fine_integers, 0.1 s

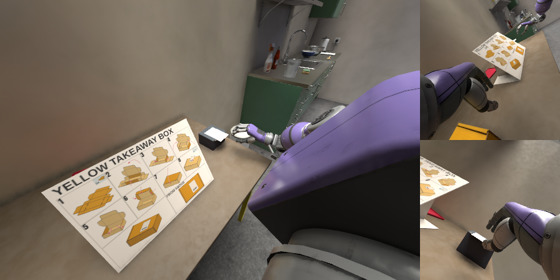R 414 -566 887, 79 26 -55, 52 17 84, 28, tips 15 25 124, 21 68 125, 4 68 126, -12 69 122. L 359 261 936, 22 -30 -93, -53 76 -37, 35, tips 15 -22 125, 21 -72 125, 4 -72 125, -12 -72 122. Base. Head -48 40. Camera 140 -63 1332, 51 -57 -64, -74 -67 0
41395,-56650,88735,13906,19121,10355,2807,1483,2530,12395,2145,6844,12524,433,6828,12564,-1226,6927,12185,35928,26143,93640,-8930,28373,-5444,3456,1461,-2241,12450,2115,-7179,12520,402,-7214,12535,-1231,-7233,12150,0,0,0,-8374,6945

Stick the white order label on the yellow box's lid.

43812,-56651,86740,13896,19019,10272,2806,1486,2552,12419,2099,6796,12542,384,6803,12507,-1228,7009,12185,35919,26146,93646,-8930,28373,-5446,3443,1470,-2218,12454,2112,-7180,12491,405,-7142,12563,-1232,-7279,12144,-1,6,0,-8368,6945
